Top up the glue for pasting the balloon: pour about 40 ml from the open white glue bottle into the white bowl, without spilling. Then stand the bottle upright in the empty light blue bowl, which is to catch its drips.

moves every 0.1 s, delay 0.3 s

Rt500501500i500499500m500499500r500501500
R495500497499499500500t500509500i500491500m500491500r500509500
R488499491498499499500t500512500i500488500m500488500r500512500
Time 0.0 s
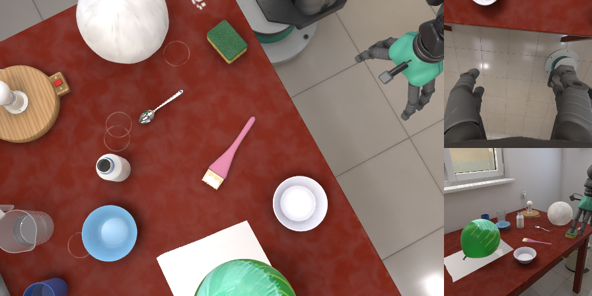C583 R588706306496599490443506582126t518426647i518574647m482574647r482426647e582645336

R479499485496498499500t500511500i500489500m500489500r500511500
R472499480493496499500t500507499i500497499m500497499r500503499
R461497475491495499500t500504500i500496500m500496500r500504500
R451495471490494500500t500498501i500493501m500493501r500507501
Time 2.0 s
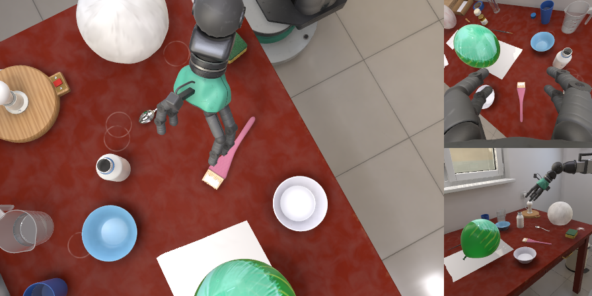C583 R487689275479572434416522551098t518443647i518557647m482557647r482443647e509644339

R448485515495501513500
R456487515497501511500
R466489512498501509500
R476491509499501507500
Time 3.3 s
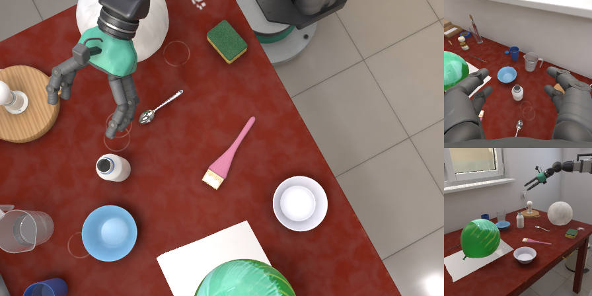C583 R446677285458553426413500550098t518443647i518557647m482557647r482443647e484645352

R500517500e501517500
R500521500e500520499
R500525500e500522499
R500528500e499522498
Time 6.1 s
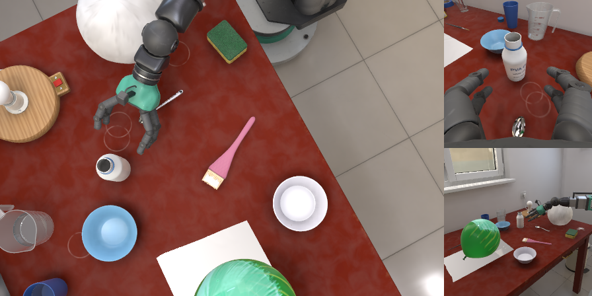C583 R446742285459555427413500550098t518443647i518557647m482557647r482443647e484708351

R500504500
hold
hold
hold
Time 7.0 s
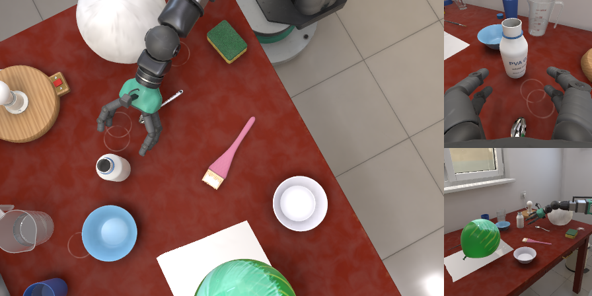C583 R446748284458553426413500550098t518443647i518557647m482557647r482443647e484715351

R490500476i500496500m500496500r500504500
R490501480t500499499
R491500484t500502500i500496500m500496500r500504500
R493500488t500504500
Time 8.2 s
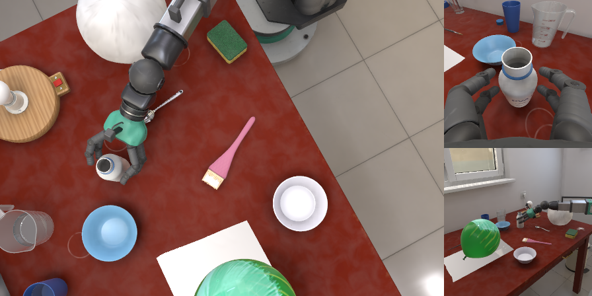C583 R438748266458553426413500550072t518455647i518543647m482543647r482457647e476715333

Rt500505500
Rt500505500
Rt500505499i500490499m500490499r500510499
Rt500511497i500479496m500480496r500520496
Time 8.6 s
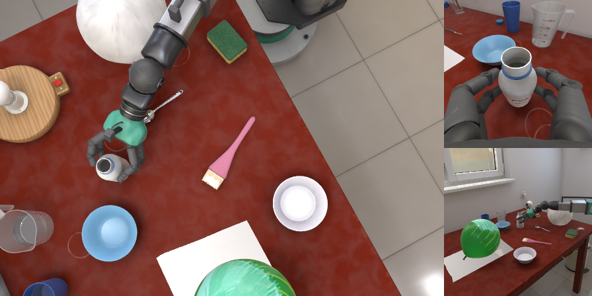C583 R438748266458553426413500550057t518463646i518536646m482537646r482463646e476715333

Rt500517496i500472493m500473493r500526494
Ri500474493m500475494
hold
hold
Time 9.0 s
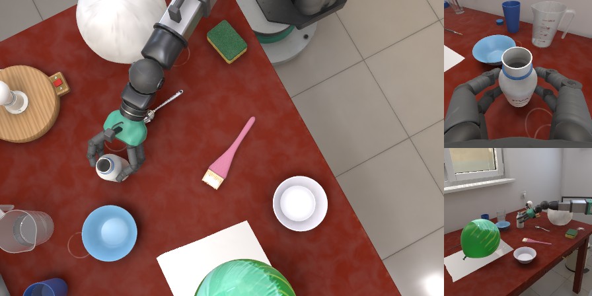C583 R438748266458553426413500550052t518466646i518534646m482535646r482465646e476715333

R500498500
R500492500e501492500
R500483500e501484500
R500476500e501479501
R500472501e502478502
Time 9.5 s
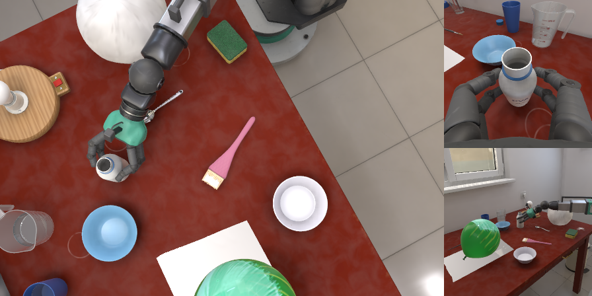C583 R438748266458553426413500550050t519467646i518533646m482534646r482466646e476715333

R500472501e502478502
R500476500e501478500
R500483500e500480497
R500492500e500489498
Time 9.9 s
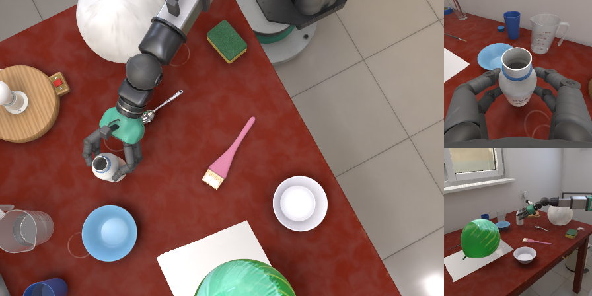C583 R438739266458552426413500550050t519467646i518533646m482534646r482466646e476707334

hold
hold
hold
hold
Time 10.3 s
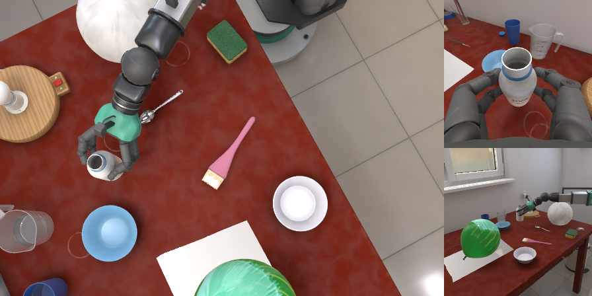C583 R438731266458553426413500550050t519467646i518533646m482534646r482466646e476699333

R507499499
R516499497500501500500
R525500496
R532500494501501500500
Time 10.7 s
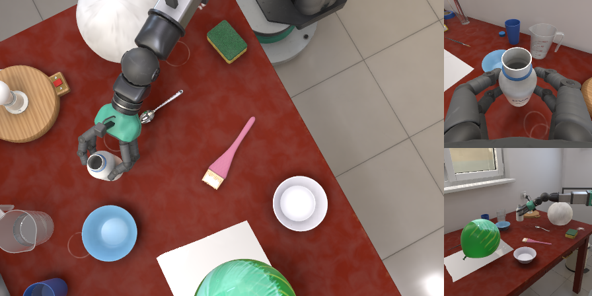C583 R438732266458553426413500550050t519467646i518533646m482534646r482466646e476699333

R540500492500502500500
R548500491
R551500491501501501500
R550499490
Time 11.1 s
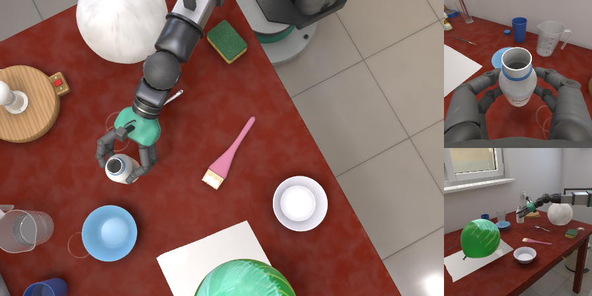C583 R448732265457554427414500551050t519467646i518533646m482534646r482466646e485699332

R550499490502499502500
R550500491503498504500
R551500490503497505500
R550501490504497506500
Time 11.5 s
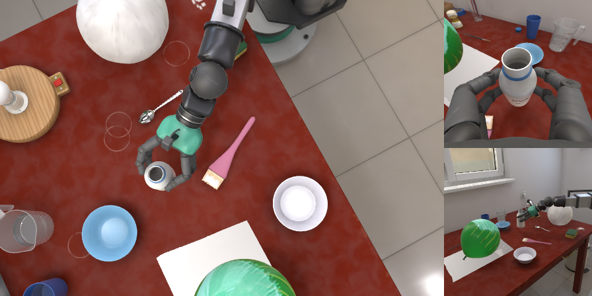C583 R472731260455553429415498553050t519467646i518533646m482534646r482466646e504699329

R550501490505496508500
R550500490506495509500
R550500490507493510500
R550500490508492511500
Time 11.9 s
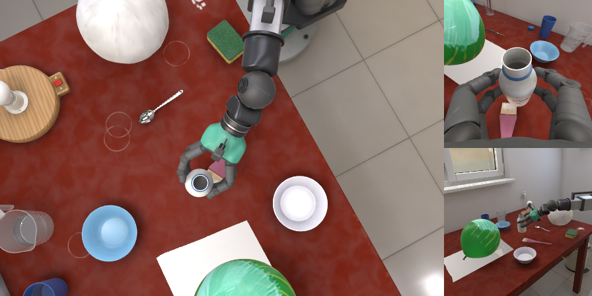C583 R494731256453553430414487549050t519467646i518533646m482534646r482466646e524698325

R547500491509492511500
R543500492510492512500t500518496i500473493m500473493r500527493
R537500493510492512500
R532500494509491512500
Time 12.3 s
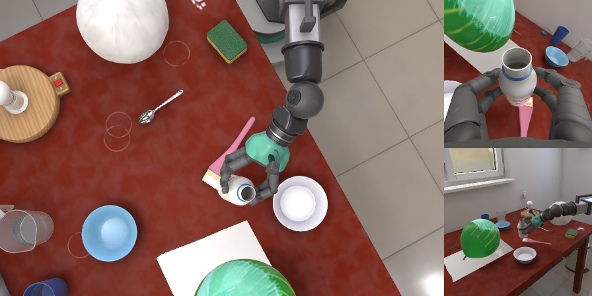C583 R516731252451553431413468538050t519467646i518533646m482534646r482466646e543699320

R526501495509491512500
R521501496510491512500
R516502497510490511500
R511503498510490510500
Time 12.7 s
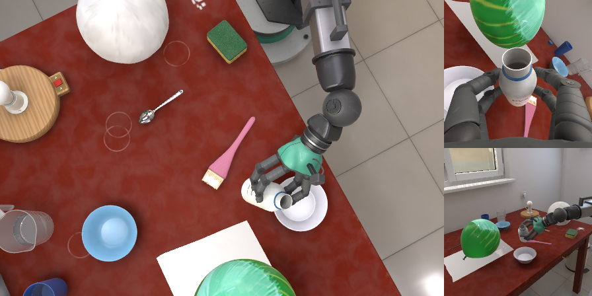C583 R532731249450554432417448521049t519467646i518533646m482533646r482466646e558698316

R506503499510491510500
R502503499510491511500
R500503500510490511500
R500503500510490511500
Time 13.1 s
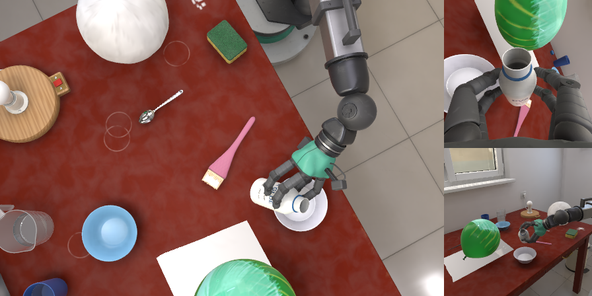C583 R538732248450555433426433500049t519467646i518533646m482533646r482466646e564698314

R500503500510490510500
R500503500510490510500
R500502500510490511500
R500502500509490511500
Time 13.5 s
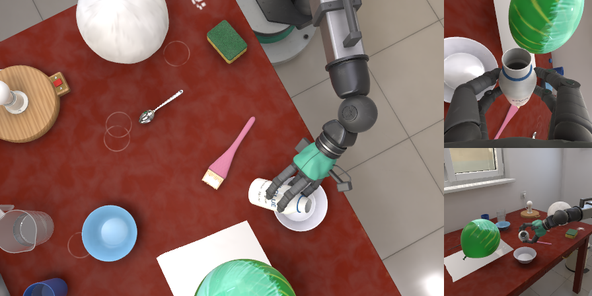C583 R538733248450557434437424482049t519467646i518533646m482533646r482466646e564698313

R500501500507492509500
R500500501505494506500
R501500501503497503500
hold
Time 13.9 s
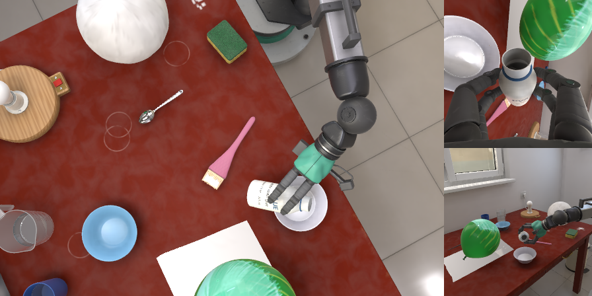C583 R538735248451558435457419460049t519467646i518533646m482533646r482466646e564699312

hold
R500499500
hold
hold
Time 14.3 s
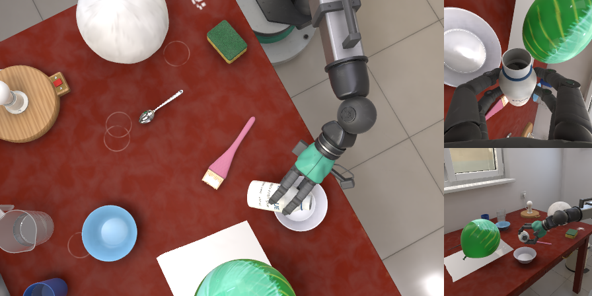C583 R538735248451559436462419456049t519467646i518533646m482533646r482466646e564699312

R499500499503497503500
R499501498506494506500
R499501497507493507500
R499501497506493507500
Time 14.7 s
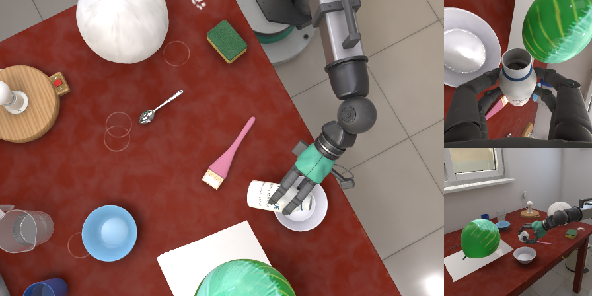C583 R538735248451559435462419455049t519467646i518533646m482533646r482466646e564699312

R499500497506493506500
R499500497506494507500
R499501497506494507500
R499501497506493507500
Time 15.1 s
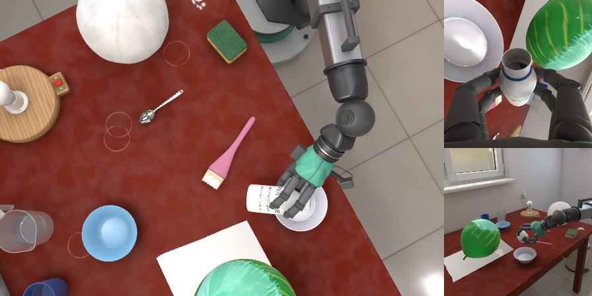C583 R538736247452560436476421444049t519467646i518533646m482533646r482466646e564699311

R499501497505493507500
R499500497505494507500
R500500499503496504500
R500499500
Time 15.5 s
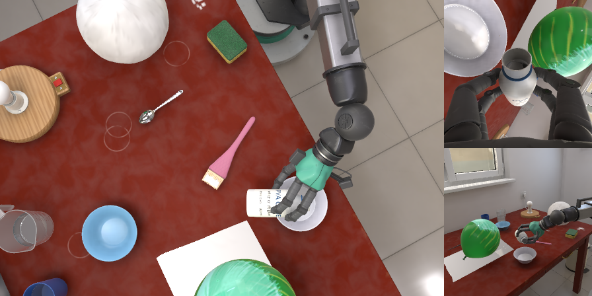C583 R537736245452561437490424435049t519467646i518533646m482533646r482466646e563698309

hold
hold
hold
hold
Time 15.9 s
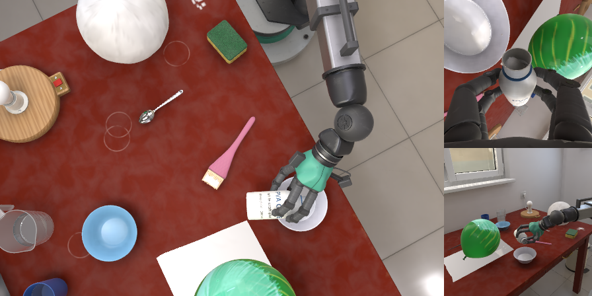C583 R537736245452560436497426432049t519467646i518533646m482533646r482466646e563699309

R500500499502498502500
R500500499503497504500
R500499499502498503500
R500499500501499501500
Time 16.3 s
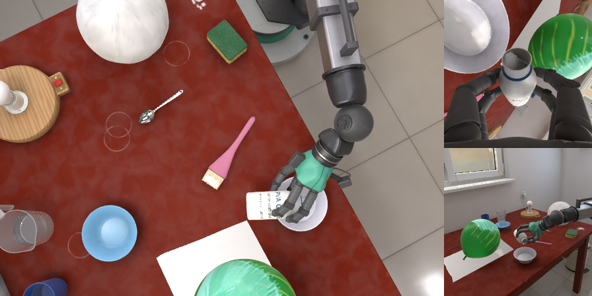C583 R537736245452560436498426432049t519467646i518533646m482533646r482466646e563699308

hold
hold
hold
hold
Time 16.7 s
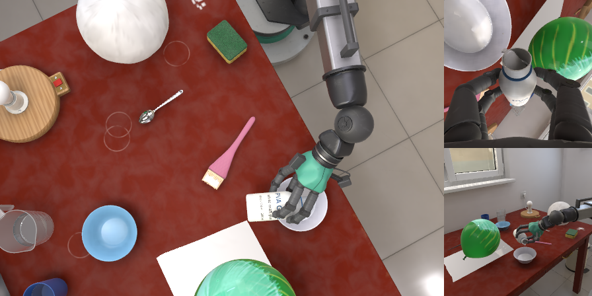C583 R537736244452560437502428430049t519467646i518533646m482533646r482466646e563699308

R501499499501498501500
R501499499502497503500
R500500499502498502500
hold
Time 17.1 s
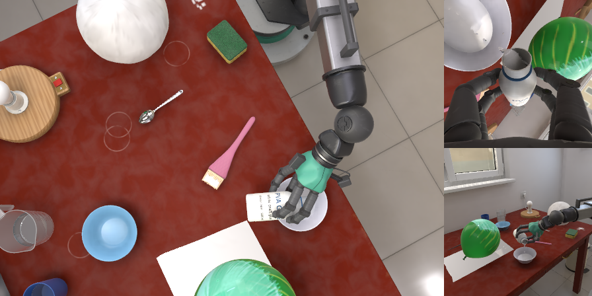C583 R537736244452560436502428430049t519467646i518533646m482533646r482466646e563699308

hold
hold
hold
hold
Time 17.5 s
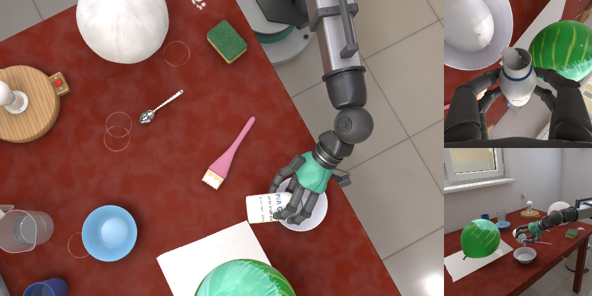C583 R537736244452560436506430429049t519467646i518533646m482533646r482466646e563699308

R500499500502499502500
R500499499503497503500
hold
R500500500500499501500
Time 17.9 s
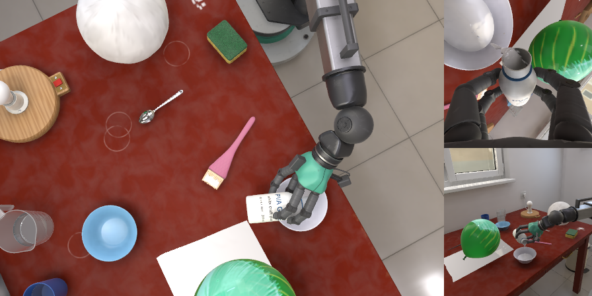C583 R537736244452561436506430429049t519467646i518533646m482533646r482466646e563699308

hold
hold
hold
hold
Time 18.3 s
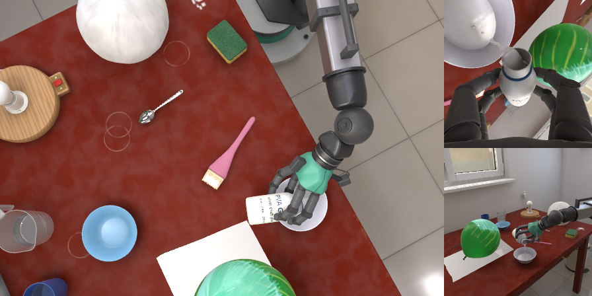C583 R537736243452561437510432427049t519467646i518533646m482533646r482466646e563698307

hold
hold
hold
hold
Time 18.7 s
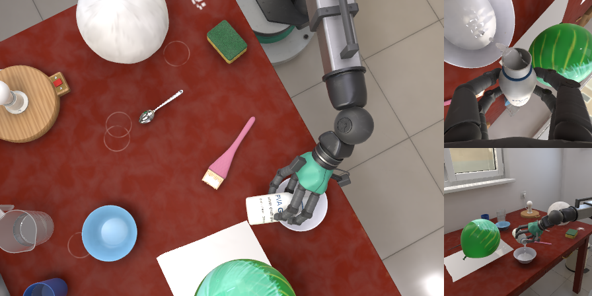C583 R537736243452561437510432427049t519467646i518533646m482533646r482466646e563698307

hold
hold
hold
hold
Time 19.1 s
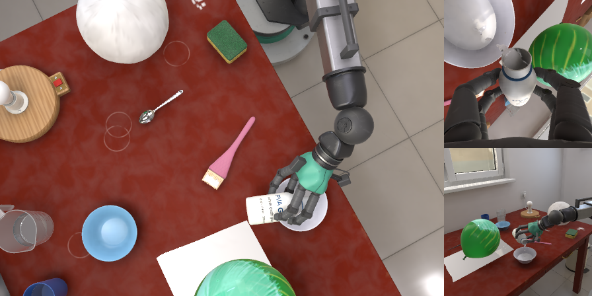C583 R537736243452561437510432427049t519467646i518533646m482533646r482466646e563698307

hold
hold
hold
hold
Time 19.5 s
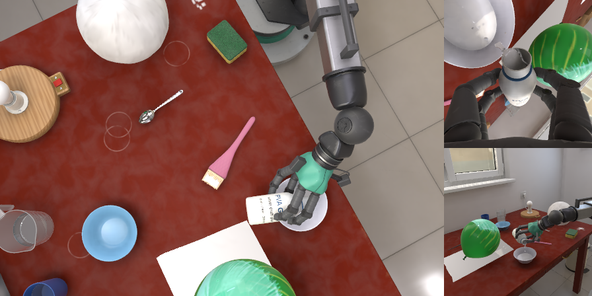C583 R537736243452561437510432427049t519467646i518533646m482533646r482466646e563698307

hold
hold
R500500499501499502500
R500500499502497503500
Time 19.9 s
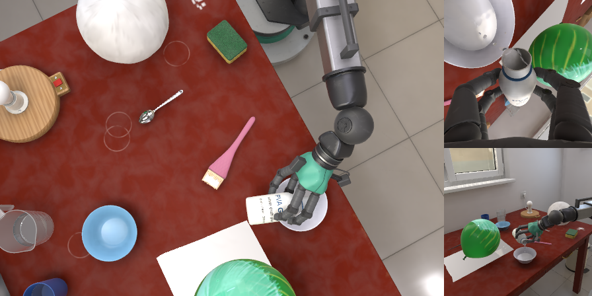C583 R537736243452561437510432427049t519467646i518533646m482533646r482466646e563698307

hold
R500500500
R500500500500500501500
R500500500
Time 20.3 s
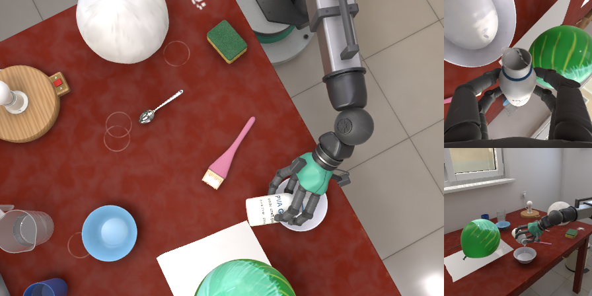C583 R537736243452561437513433427049t519467646i518533646m482533646r482466646e563698307

hold
hold
hold
hold
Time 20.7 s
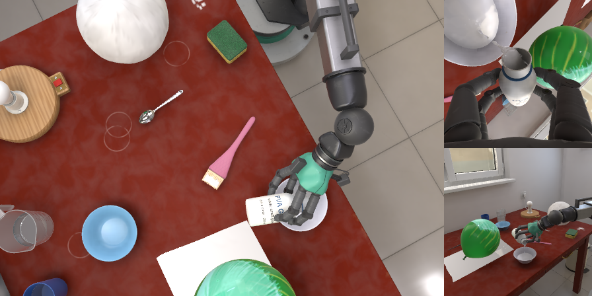C583 R537736243452561437514434426049t519467646i518533646m482533646r482466646e563698307

hold
hold
hold
R501500500499501500500
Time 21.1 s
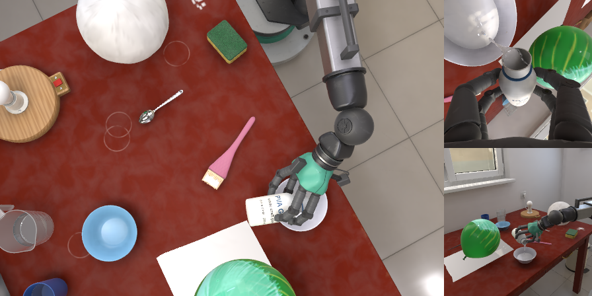C583 R537736243452561437514434426049t519467646i518533646m482533646r482466646e563698307

R500500502496504496500
R500500504494508492500
R500499505493510490500
R500499505492510490500
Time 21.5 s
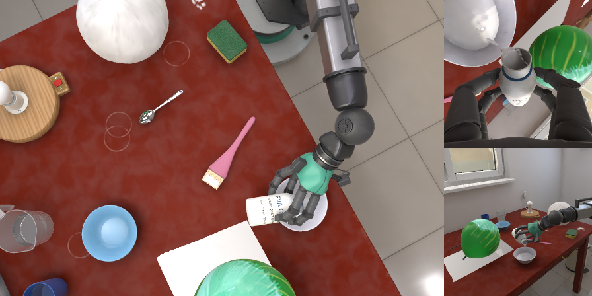C583 R538736243452560436512433427049t519467646i518533646m482533646r482466646e563699307

R500499505492510490500
R501500504491510490500
R502499504491509490500
R502498504491509491500
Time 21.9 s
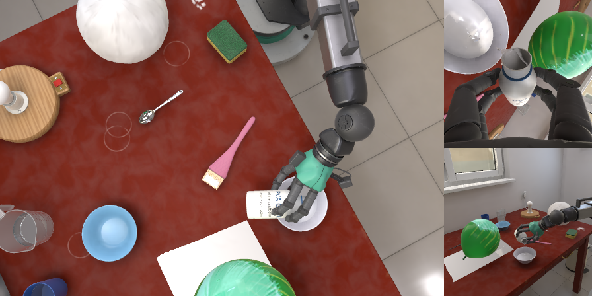C583 R537736245452561437491425435049t519467646i518533646m482533646r482466646e563698309

R502497504491510491500
R502497503491510491500
R503497503491509491500
R503497502491509491500
